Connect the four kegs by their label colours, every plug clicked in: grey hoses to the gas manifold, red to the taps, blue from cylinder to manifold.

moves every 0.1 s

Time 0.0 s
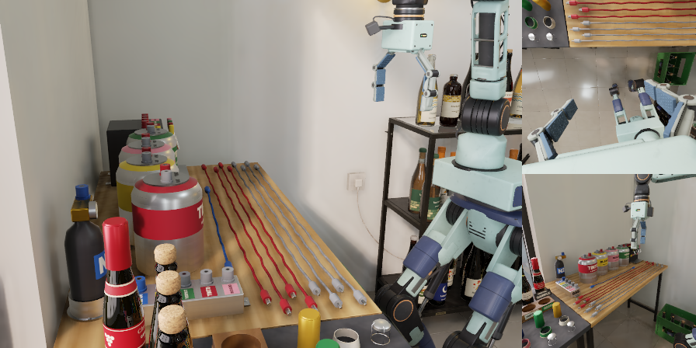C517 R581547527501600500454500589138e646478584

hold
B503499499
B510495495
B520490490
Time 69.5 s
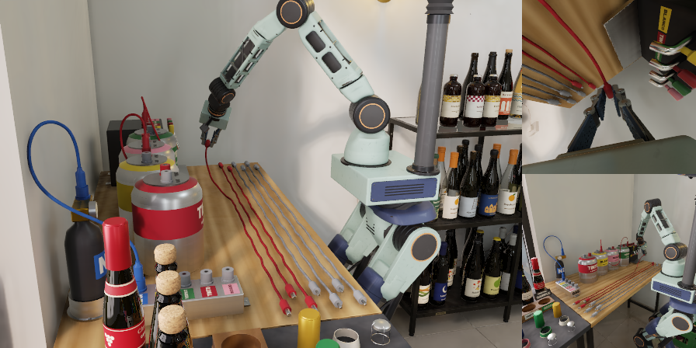C517 R454604691475574563406466502017e526494615

R490455474486515520500
R490456474486515518500
R490456474486516518500
R490455473486517518500
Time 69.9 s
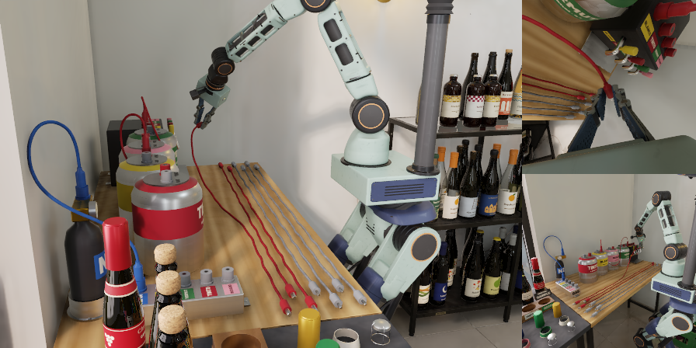C517 R450584679467578553423445533017e542485616

R491457475486517516500
R488460480485517516500
R484465484484518515500
R477474493484518514500
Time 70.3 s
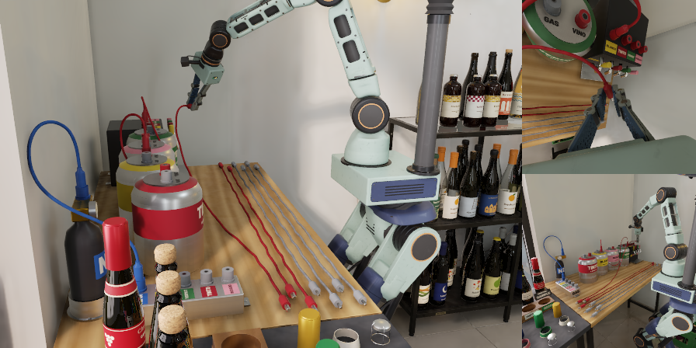C517 R444567670462581545450441564017e550481615

R469484501483518514500
R464494509483517513500
R461497514482517514500
R462500516481516514500
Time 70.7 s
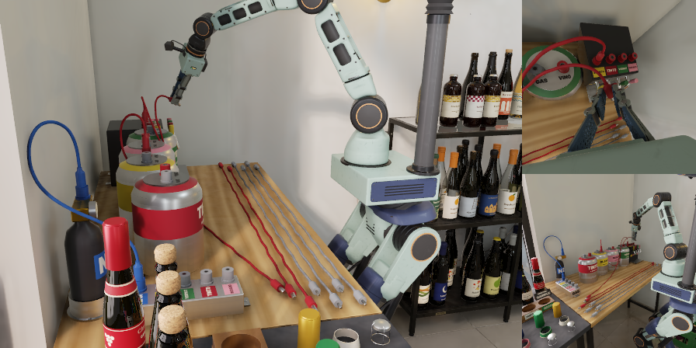C517 R428564674456584533481456588017e540486620

R462500517480515515500
R462501517480515515500
R464501517480514515500
R468503515482512514500
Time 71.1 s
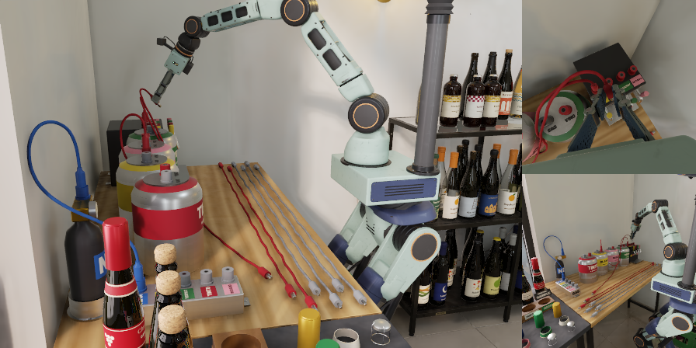C517 R411565681445581518509484598017e530494630

R473506513484510513500
R480509509489507509500
R487510506494504505500
R493507502
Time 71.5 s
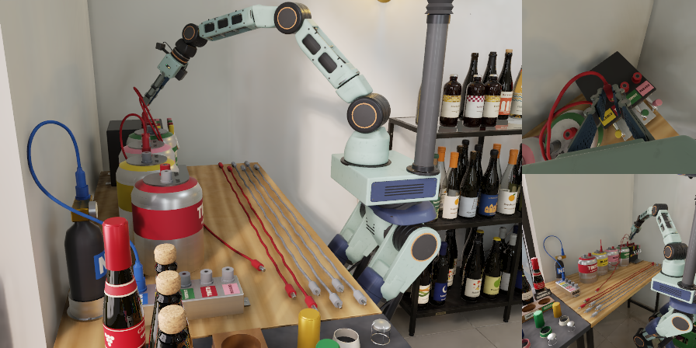C517 R403568684437577512519500598017e525500638

R497505500
hold
R500501500
hold
hold
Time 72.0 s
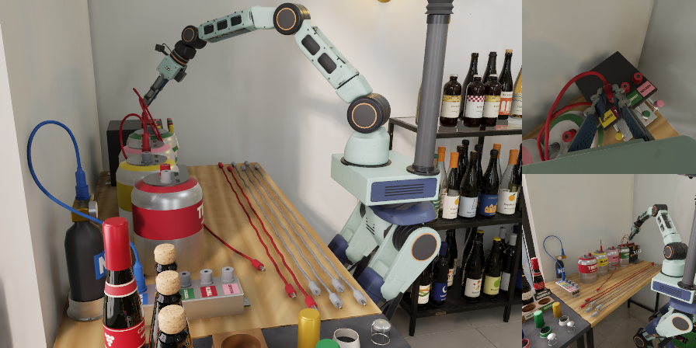C517 R403569684437577512519500598017e525501638

R500506500498500501500
R500511500497501501500
R500513500497501500500
R500512500498500500500
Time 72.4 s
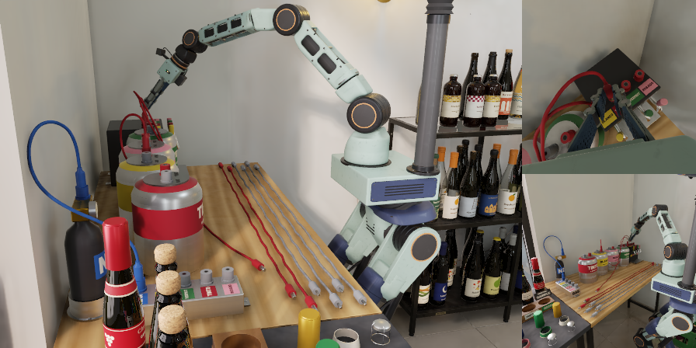C517 R403573684437577510520503598017e525502639

R500510500
R500509500
R501516499500500498500
R501525499500500495500
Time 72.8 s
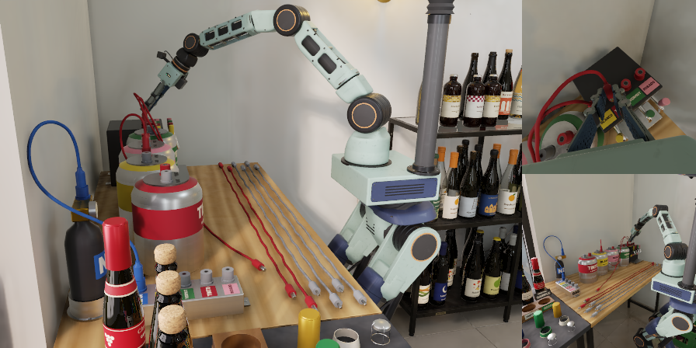C517 R403575684435576510519503598016e524502640

R502534499500499492500
R504540499499499491500
R507538499498500491500
hold
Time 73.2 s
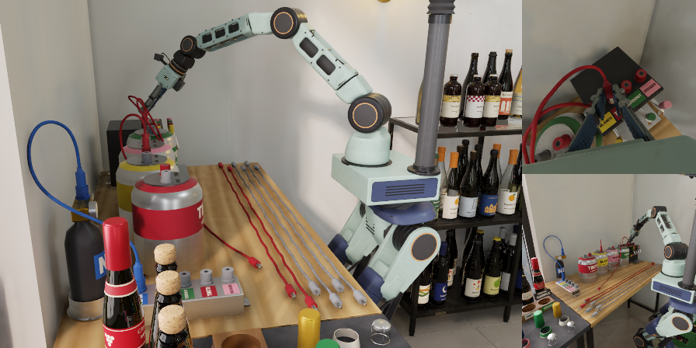C517 R401577685437576512519500598017e522504640

hold
hold
R507527499497500494500
hold
